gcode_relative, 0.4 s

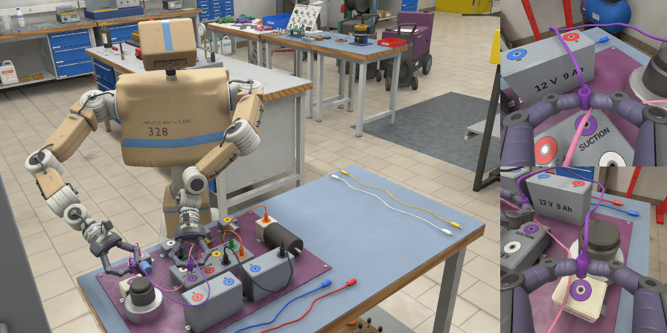R 602 -123 98, 58 68 -45, 77 -64 1, 7, tips 0 -13 130, 0 10 130. L 605 38 89, 91 0 -41, 0 -100 -1, 7, tips 0 14 130, 0 -10 130. Base. Camera 1646 138 906, -89 7 -44, 10 99 -4

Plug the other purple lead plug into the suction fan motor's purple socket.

T1 G91 G1 X-3.3 Y-3.6 Z-21.5 A2.9 B-3.8 C-0.5 S0.0
T1 M100 (thumb) 0.0 2.4 -1.4
T1 M100 (index) 0.0 -3.1 -4.2
T2 G91 G1 X-6.3 Y1.1 Z-22.0 A0.3 B0.1 C0.0 S0.0
T2 M100 (thumb) 0.0 -1.6 -0.9
T2 M100 (index) 0.0 0.2 1.1
